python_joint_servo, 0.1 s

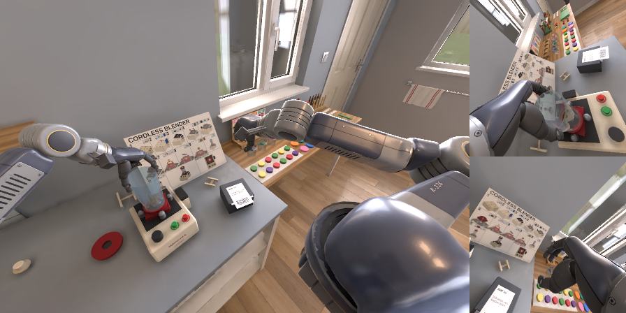R joints 88 98 -73 120 66 -58 50, 482 -323 332, 33 -2 -94, 94 -10 33, 38, tips 15 20 124, 24 74 126, 6 74 125, -10 40 66, -22 39 60. L joints 21 87 -71 70 88 -70 -12, 577 1 262, -1 0 -100, -51 86 0, 85, tips 17 2 125, 24 -98 126, 6 -98 125, -10 -40 60, -21 -39 54. Torso joints 604. Base. Head -33 39. Camera 104 -48 656, 65 -42 -64, -54 -84 0
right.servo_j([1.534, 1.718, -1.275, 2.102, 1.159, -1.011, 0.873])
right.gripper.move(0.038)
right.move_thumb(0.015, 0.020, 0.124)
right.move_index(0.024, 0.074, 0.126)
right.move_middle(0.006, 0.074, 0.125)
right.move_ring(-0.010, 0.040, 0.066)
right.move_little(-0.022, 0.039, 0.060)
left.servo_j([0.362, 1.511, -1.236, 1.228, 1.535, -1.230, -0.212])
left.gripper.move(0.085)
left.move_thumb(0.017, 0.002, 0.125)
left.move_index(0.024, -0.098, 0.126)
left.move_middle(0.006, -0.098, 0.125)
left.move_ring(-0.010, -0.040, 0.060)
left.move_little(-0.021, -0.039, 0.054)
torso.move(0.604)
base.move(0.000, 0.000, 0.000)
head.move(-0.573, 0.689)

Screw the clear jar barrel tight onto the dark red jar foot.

right.servo_j([1.532, 1.719, -1.276, 2.101, 1.158, -1.012, 0.874])
right.move_index(0.024, 0.074, 0.125)
right.move_little(-0.021, 0.039, 0.060)
left.servo_j([0.361, 1.511, -1.234, 1.218, 1.540, -1.234, -0.229])
left.gripper.move(0.070)
left.move_thumb(0.011, -0.018, 0.125)
left.move_index(0.024, -0.087, 0.127)
left.move_middle(0.006, -0.089, 0.125)
left.move_ring(-0.010, -0.041, 0.058)
left.move_little(-0.021, -0.041, 0.053)
